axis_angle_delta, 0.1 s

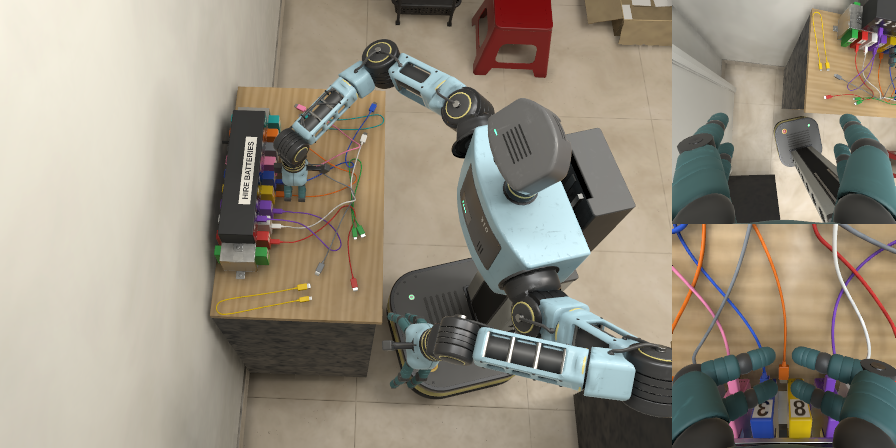R 464 -328 854, 0 0 -100, 27 96 0, 13, tips 19 -15 109, 19 15 109, -19 14 109, -19 -14 109. L 344 227 1154, 29 -21 -93, -21 -97 15, 112, tips 19 66 131, 19 -66 131, -19 -66 131, -19 66 131. Base. Camera 522 477 2435, -8 -39 -92, -97 22 -1

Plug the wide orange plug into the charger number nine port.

right position: -1.0 0.4 -1.3; gripper: 1.4; thumb: 0.0 0.0 -0.1; index: 0.0 0.0 0.0; middle: 0.0 0.0 0.0; ring: 0.0 -0.1 0.0
left position: 0.0 0.0 0.0
base: 0.0 0.0 0.0
